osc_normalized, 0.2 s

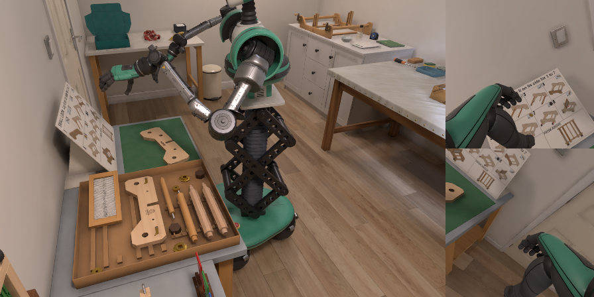R 420 -329 146, 0 1 -100, 96 28 0, 77, tips 15 1 124, 21 93 126, 4 92 125, -12 93 121, -27 91 109. L 567 171 298, 43 -24 -87, -90 -12 -41, 70, tips 15 -5 125, 21 -89 126, 4 -90 125, -13 -89 122, -27 -88 109. Base. Camera 281 1338 750, -9 -84 -54, -99 11 0

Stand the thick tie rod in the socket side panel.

[0.000, 0.000, 0.000, 0.000, 0.000, 0.000, -0.60, 0.000, 0.000, 0.000, 0.000, 0.000, 0.000, 0.000, 0.000, 0.000, 0.000, 0.000, 0.000, 0.000, 0.000, 0.000, -0.151, 0.254, 0.010, 0.029, 0.094, 0.022, -0.28, 0.000, -0.022, -0.001, 0.000, 0.012, -0.002, 0.000, 0.019, 0.000, 0.000, 0.017, 0.000, 0.005, 0.018, 0.004, 0.000, 0.000, 0.000]
